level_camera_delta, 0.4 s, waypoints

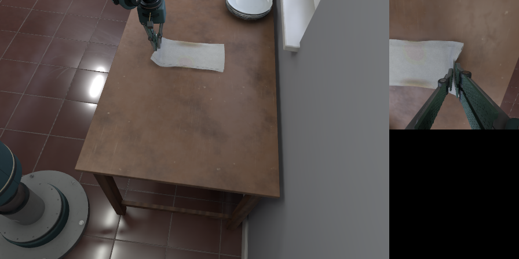R -108 984 1050, 8 100 -1, -100 8 4, 6. Camera 1801, 6 86 51, 100 -7 0

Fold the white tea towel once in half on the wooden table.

R563435496501501501494
